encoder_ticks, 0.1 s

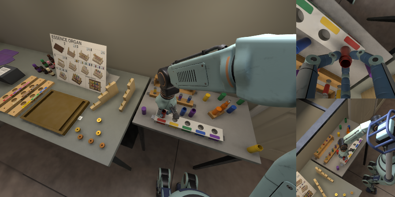R joints -28 9 116 -7 47 -57, 346 189 78, 0 -1 -100, 0 100 -1, 22, tips 0 -19 146, 16 9 147, -16 9 146. Torso joints 203. Base. Camera 49 222 592, 58 10 -81, 16 -99 0
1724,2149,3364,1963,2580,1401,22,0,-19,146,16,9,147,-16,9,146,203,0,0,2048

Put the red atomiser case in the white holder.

1726,2161,3372,1961,2559,1403,7,0,-9,142,3,1,139,-3,1,139,203,0,0,2048
